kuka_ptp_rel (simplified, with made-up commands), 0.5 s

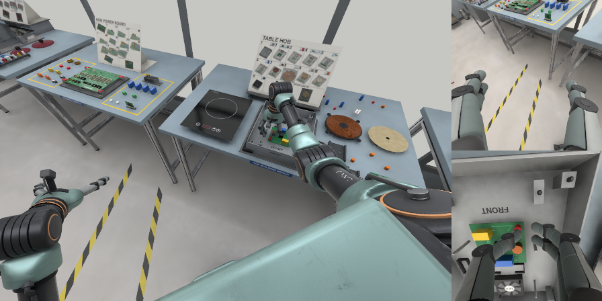R joints 39 23 59 18 -100 -57, 589 -440 914, 0 0 -100, 71 71 0, 14, tips 0 -16 145, 12 15 147, -12 15 146. L joints -6 15 139 0 -80 91, 509 294 1067, 80 13 -59, -2 -97 -24, 126, tips 0 75 145, 12 -74 147, -12 -74 147. Torso joints 782. Base. Head -22 52. Camera 123 -29 1537, 57 -23 -79, -37 -93 0

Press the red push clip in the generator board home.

R: PTP_REL {A1 0.11, A2 -0.49, A3 -2.26, A4 -0.50, A5 2.08, A6 -0.45}
R: GRIP(15.0)
L: PTP_REL {A1 0.13, A2 -0.28, A3 -0.12, A4 -0.12, A5 -0.04, A6 -0.25}
